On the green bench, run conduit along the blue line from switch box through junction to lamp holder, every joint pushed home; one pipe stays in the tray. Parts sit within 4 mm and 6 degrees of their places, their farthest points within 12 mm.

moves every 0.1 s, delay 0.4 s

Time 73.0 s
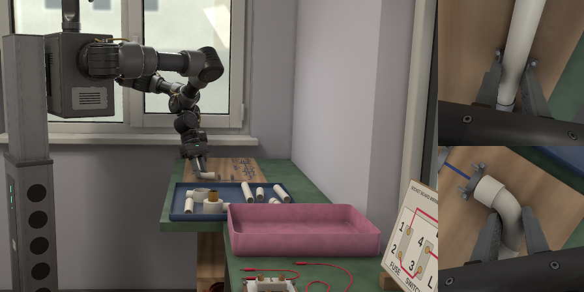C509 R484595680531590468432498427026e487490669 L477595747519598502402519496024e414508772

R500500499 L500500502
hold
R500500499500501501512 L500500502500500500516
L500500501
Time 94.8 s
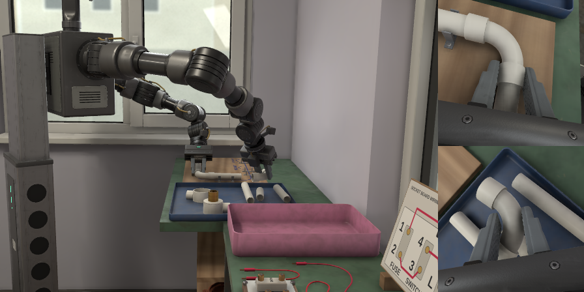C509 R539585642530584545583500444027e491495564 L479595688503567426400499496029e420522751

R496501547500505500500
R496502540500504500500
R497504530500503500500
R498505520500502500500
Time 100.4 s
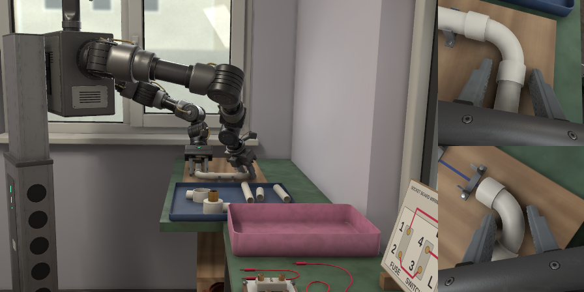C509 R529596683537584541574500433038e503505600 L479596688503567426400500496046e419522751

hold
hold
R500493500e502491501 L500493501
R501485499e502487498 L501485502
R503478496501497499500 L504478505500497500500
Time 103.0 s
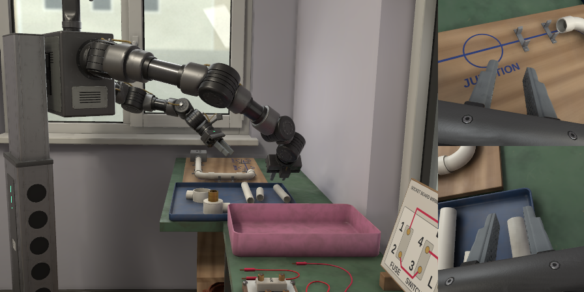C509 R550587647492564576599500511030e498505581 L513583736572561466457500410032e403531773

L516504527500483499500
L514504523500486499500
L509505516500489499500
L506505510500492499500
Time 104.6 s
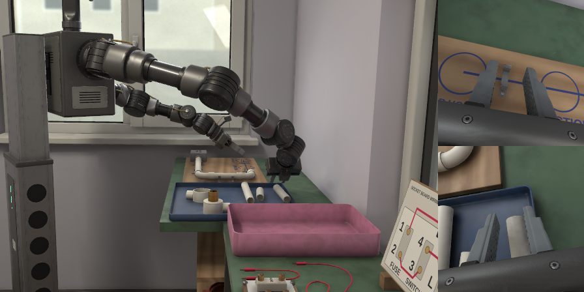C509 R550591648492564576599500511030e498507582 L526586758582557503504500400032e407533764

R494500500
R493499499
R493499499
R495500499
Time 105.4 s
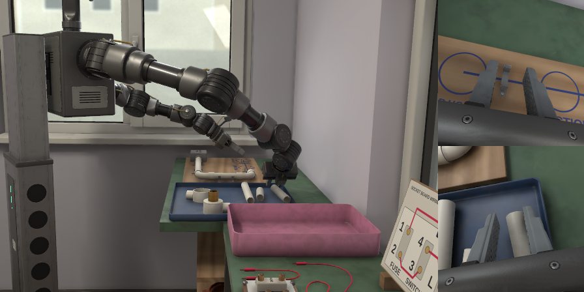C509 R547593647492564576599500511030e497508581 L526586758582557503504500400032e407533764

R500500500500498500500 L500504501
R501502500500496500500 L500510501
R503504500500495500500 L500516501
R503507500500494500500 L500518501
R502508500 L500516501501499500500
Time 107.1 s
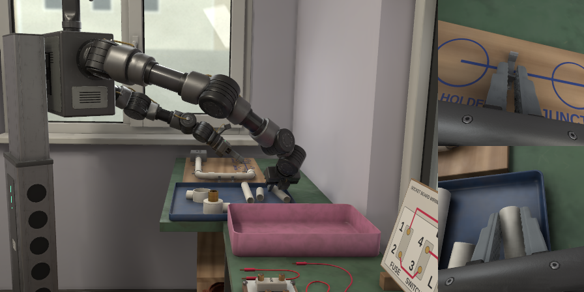C509 R548597647485564575598500519023e498513588 L526594759582557504504500400010e409536759

R500493501
R499484503
R498474509500501500500
R496471518
R493475533500502500500
R490484546500502500500
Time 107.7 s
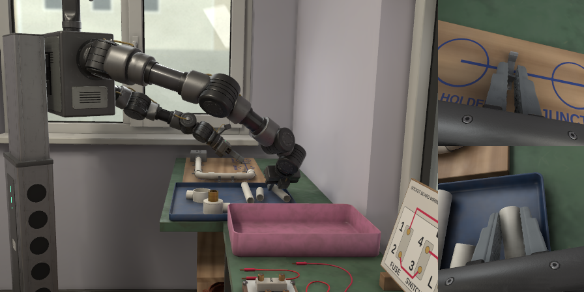C509 R548596648485564575598500519023e499512587 L526594759582557504504500400010e409536759

R489492554500502500500
R489497557500502500500
R488499557500503500500
R487500556500503500500
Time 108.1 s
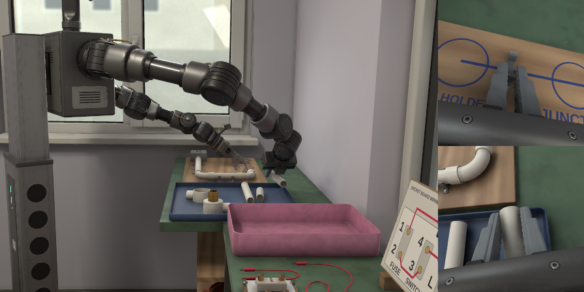C509 R545585657487564576599500517023e499504584 L526594759582557504504500400010e409536759

R488500556500503500500e506502532
R488500557500503500500
R489499557500503500500
R488499556500503500500
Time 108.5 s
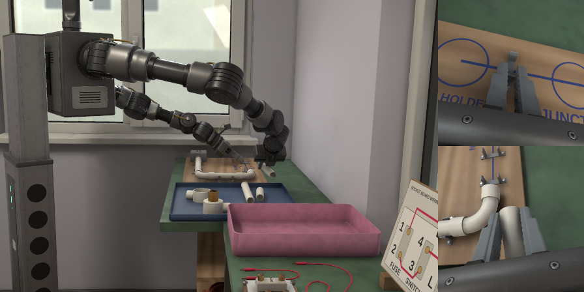C509 R540584680489564576599500513023e502504592 L526594759582558504504500400010e409536759

R488500555500503500500
R488500554500503499500
R489501550500503499500
R491502542500502500500
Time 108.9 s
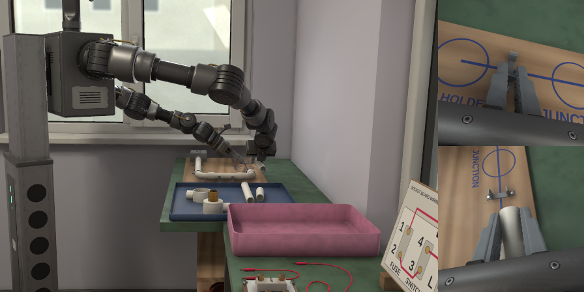C509 R535584704492564576600501510023e504505607 L526594759582558504504500400010e408536759

R494504530500502500500
R496505519
R497503510
hold
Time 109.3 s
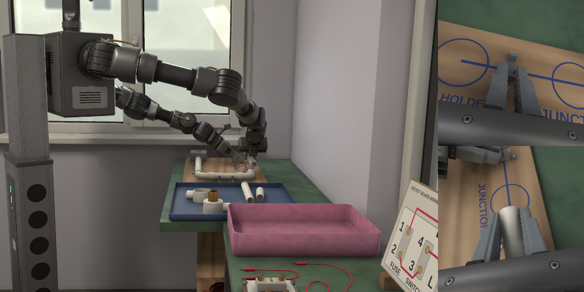C509 R531585725495564577600500506023e503508623 L526595759582558504504500400010e409536759

hold
hold
hold
R501503498 L500500500
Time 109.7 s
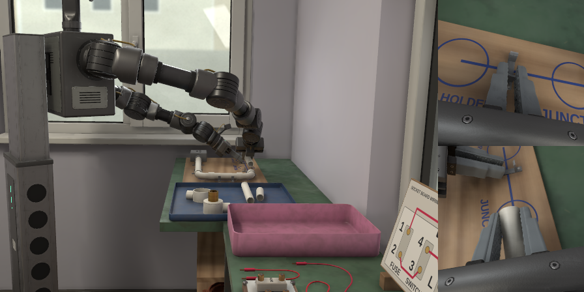C509 R529586733497564577600500504023e501511631 L526595759582558504504500400010e409536759

R501507497500501500500 L500501500
R501512498
R501515499
R500515500
R500513499
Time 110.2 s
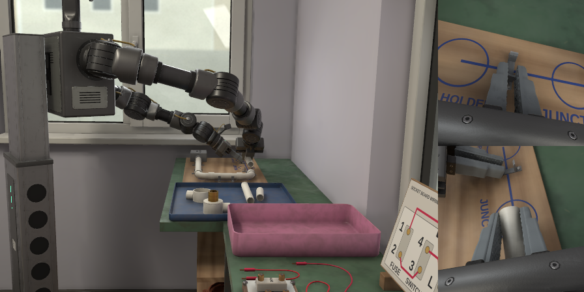C509 R529588732497564577600500504023e501512631 L526595759582558504504500400010e409536759

R500509498
R501505497
R500502497
R500500496
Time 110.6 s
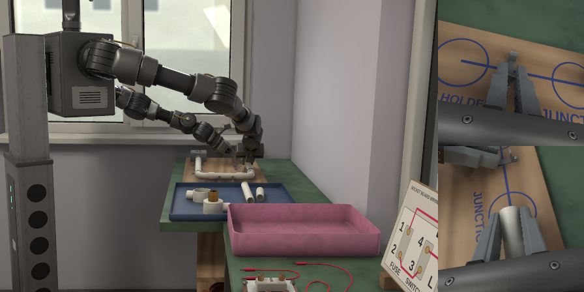C509 R529593732497564577600500504023e500515633 L526594759582558504504500400010e409536759

R500500496
R501500495
R501500495
R500500494
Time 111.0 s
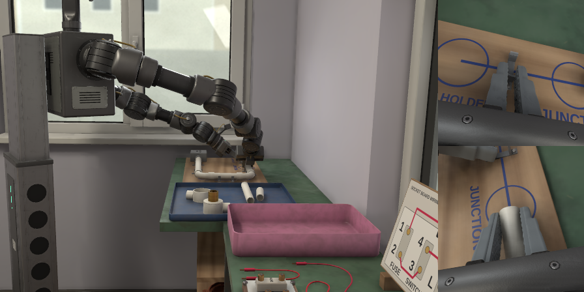C509 R529595731497564577600500504023e499517633 L526594759582557504504500400010e409536759

R500500493 L500501501
R500501492 L500501503
R501502491 L500501506500499500500
R501503490 L500501509
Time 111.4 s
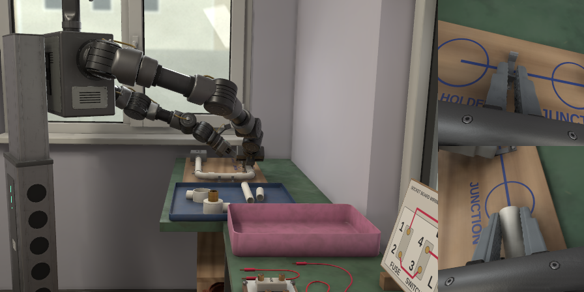C509 R529595729497564577600500504023e499516631 L526594759582557504504500400010e409536759

R501504489498501500500 L500501512500498500500
R501504487 L500501515
R501504488 L500501518501497500500
R501506488498501501500 L500501520501496500500
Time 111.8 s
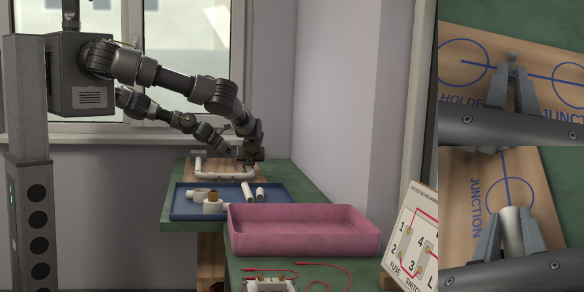C509 R529595727497564577600500504023e500516629 L526594759582557503504500400010e409536759

R501507486497501501500 L500501523501495500500
R502507485 L500501524
L500501525
hold
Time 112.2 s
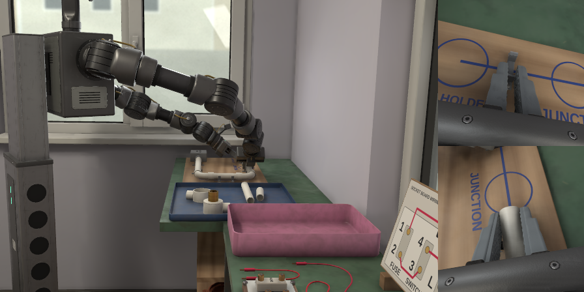C509 R529595725497564577600500504023e500516627 L526595759582557502503499400010e409535759

hold
R502505490 L499501519502495500500
R502503493498502501500 L499501513502496500500
R501501497 L499501508502497500500
R501500500499502500500 L499501503501499500500
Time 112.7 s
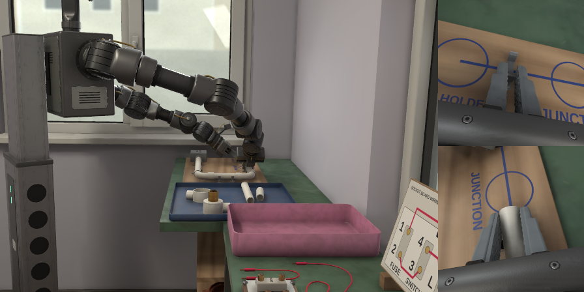C509 R529595725496563577600500505023e500516627 L526595759582557501503498400010e409535759

R500500501 L499501501
R500499503
R499499503
R499499503500501500512 L499501501
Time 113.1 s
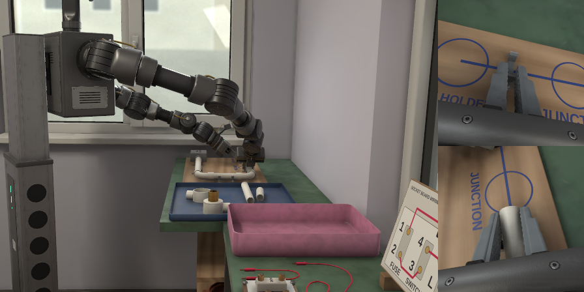C509 R529595725497564577600500504023e500516626 L526594759582557503504499400010e409536760

hold
hold
hold
hold
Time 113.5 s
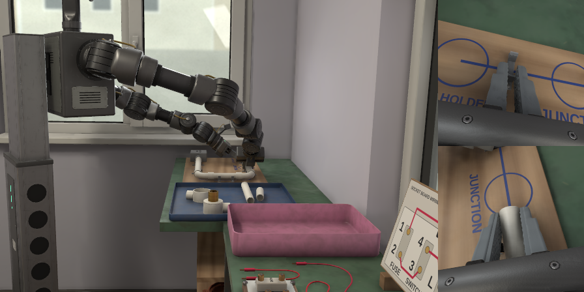C509 R529595725498564577600500503023e500516627 L526594759582557503504500400010e408536760

hold
R500492500
R500483498500499500500
R500473491500497500500
R499471481500494501500
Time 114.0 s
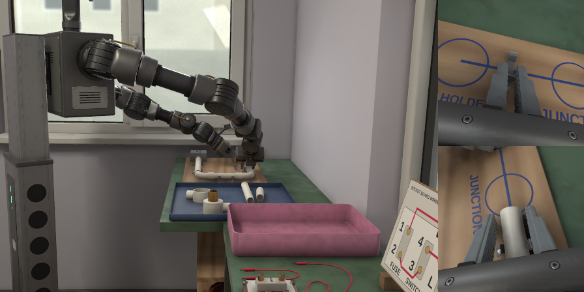C509 R529595726498564577600500503035e500516627 L526594759582557503504500400010e408536760

R497479464500491500500
R494492450500489500538
R489500442500489500500
R485500441500488501500
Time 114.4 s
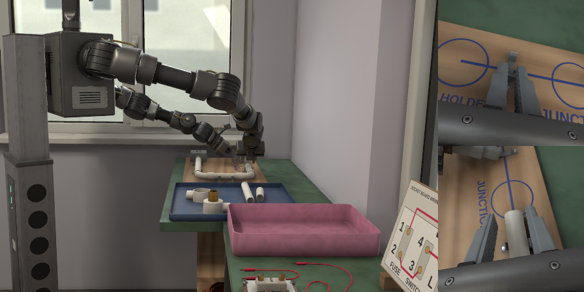C509 R529587723496564577600500505035e502512624 L526594759582557503504500400010e409536759

R481501441500488501500
R478500443500488500500
R476501444500488500500e494486463
R474501443500487500500
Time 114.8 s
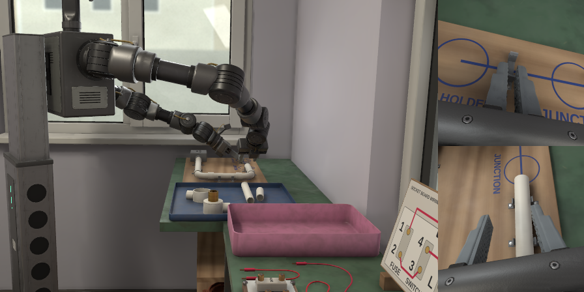C509 R526583703485564575598500519055e504505608 L526594759582557503504500400010e408536759

R472501445500487501500
R471501445499488501500
R471500446499488500500e486492465
R470500446500488500500e486495466
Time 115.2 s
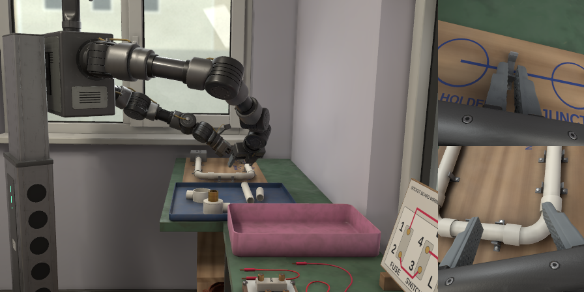C509 R518583679473564572594500535073e502500590 L526594759582557503504500400010e409536759

R469501446500488501500e485494469
R468501446500488501500e483497469
R469501447500488500500
R469502447500488500500
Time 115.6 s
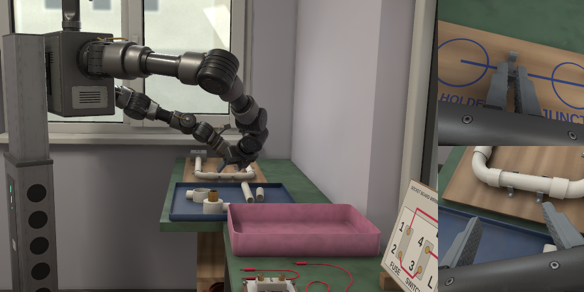C509 R506583656462564566586500550073e497495575 L526594759582557503504500400010e409536759

R472503451499488500500
R477505459499490500500
R484507471499492500500
R489508480500495501500
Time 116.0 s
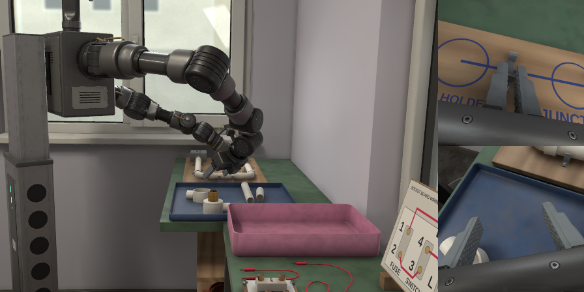C509 R494584634451564559577500564073e490494562 L526594759582557503504500400010e408536759

R494505490500497501500
hold
hold
hold
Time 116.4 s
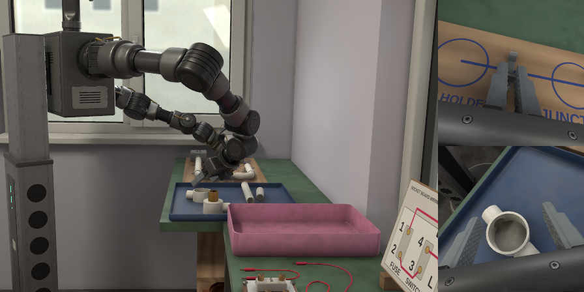C509 R485586619444564553569500573073e485492555 L526594759582557503504500400010e408536759

hold
R500504501
R499508501
R499513501
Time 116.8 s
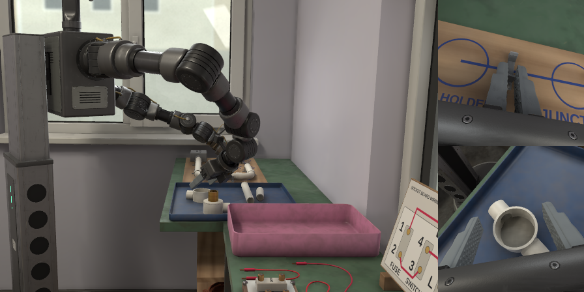C509 R484587617443564552567500574073e486493555 L526594759582557503504500400010e408536759

R499516501500500499500
R499517500
R500515500
R500512500
R500509500
